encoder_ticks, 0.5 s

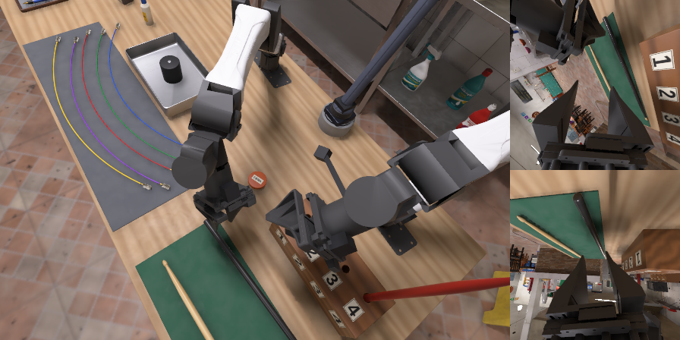R joints 45 49 49 45 64 -48, 447 146 885, 7 68 -73, -98 -11 -19, 36. L joints 3 -28 124 36 83 59, 366 228 995, 73 -16 -66, -50 54 -68, 55. Camera 509 314 1471, -28 -37 -88, -87 48 8
2556,2611,2610,2564,2778,1507,36,2077,1733,3458,2455,2989,2714,55

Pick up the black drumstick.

2569,2643,2584,2562,2790,1467,36,2078,1733,3456,2458,2994,2734,55
